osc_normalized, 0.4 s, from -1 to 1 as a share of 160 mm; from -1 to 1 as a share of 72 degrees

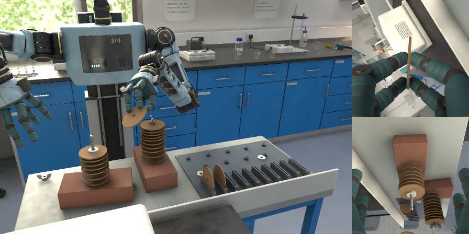R 522 -232 224, 7 37 -93, -99 17 0, 112, tips 19 -66 131, 19 66 131, -19 66 131, -19 -66 131. L 546 30 252, 83 -40 -38, -14 52 -84, 0, tips 18 5 129, 19 -8 130, -19 -10 130, -19 4 130. Base. Camera 1255 -88 534, -87 28 -39, 31 95 0

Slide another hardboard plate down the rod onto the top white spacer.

[-0.001, -0.004, 0.000, 0.000, 0.000, 0.000, -1.00, 0.000, 0.000, 0.000, 0.000, 0.000, 0.000, 0.000, 0.000, 0.000, 0.000, 0.000, 0.000, -0.123, -0.456, -0.060, -0.294, -0.104, 0.107, 1.00, 0.000, 0.000, 0.000, 0.000, 0.000, 0.000, 0.000, 0.000, 0.000, 0.000, 0.000, 0.000, 0.000, 0.000, 0.000]
